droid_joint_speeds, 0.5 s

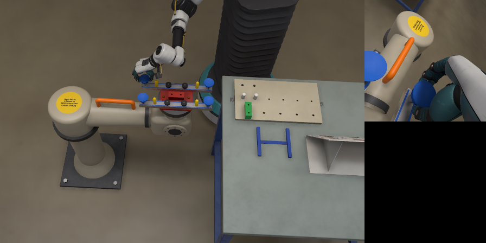R joints 12 48 73 10 -93 91, 353 -668 945, -1 2 -100, -26 -97 -2, 36, tips 15 20 124, 24 71 125, 6 72 125, -10 43 56, -22 42 51. Torso joints 441. Base. Camera 1438 -709 2524, -46 10 -88, 17 98 2

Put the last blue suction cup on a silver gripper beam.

[0.02, -0.05, -0.07, -0.05, 0.06, -0.01, 0.78, 0.002, 0.000, 0.000, 0.000, 0.000, 0.000, 0.000, 0.000, 0.000, 0.000, 0.000, 0.000, 0.000, 0.000, 0.000, 0.000, 0.000, 0.000, 0.000]
